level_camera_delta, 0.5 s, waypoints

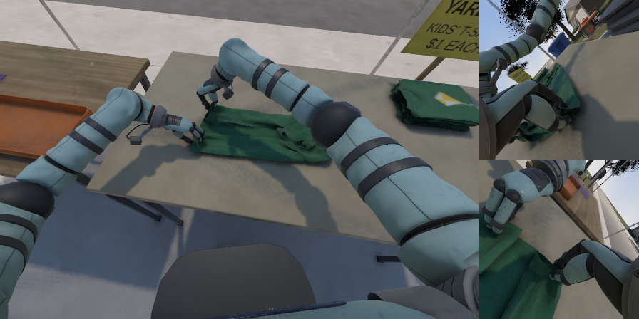R -89 438 447, 7 100 -2, -96 7 27, 0, tips 13 32 105, 18 43 106, 2 44 107. L -127 462 326, 34 94 -1, -94 34 3, 11, tips 13 -25 104, 18 -50 106, 3 -48 106. Base. Head -6 49. Camera 479, 2 87 49, 100 -2 0

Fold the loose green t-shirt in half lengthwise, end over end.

R500500501t506539476i497474485m503483490 L508505499500500488489t500493501i500511498m500509500 B500500500 E499500
